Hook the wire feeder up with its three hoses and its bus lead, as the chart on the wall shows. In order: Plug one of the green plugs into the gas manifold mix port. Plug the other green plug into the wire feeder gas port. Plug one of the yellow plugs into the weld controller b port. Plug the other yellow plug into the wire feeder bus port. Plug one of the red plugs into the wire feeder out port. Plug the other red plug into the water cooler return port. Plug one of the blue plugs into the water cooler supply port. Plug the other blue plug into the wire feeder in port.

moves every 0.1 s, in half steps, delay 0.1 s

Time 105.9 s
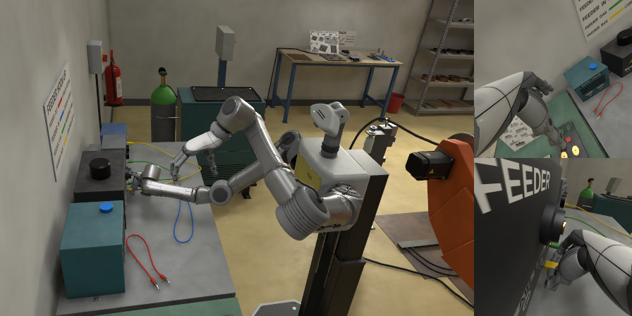C529 R393779646456590495483497598003t517536622i519562624m507548568r489547560e506741605 L484653499500600500597500524104t509510633i525388635m506387635r489387631e556636437

Rt497521492i504480488
Rt497524490i504478486
Rt498526489i505477485
Rt497526489
R500496498500498502500t497526489
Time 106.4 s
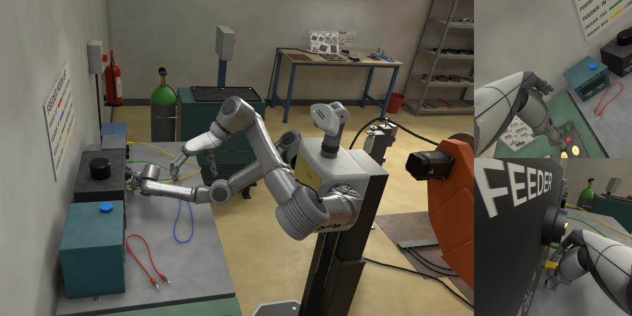C529 R393778646456590495483497598003t517536622i520561623m507548568r489547560e505740605 L483653499500600500597500524104t509510633i525388635m506387635r489387631e556636437

R494498496499498510500t497526489
R486498495495498520500t497526489
R482496495495500518500t497526489
R482496495t497526489
R486496497t497526489
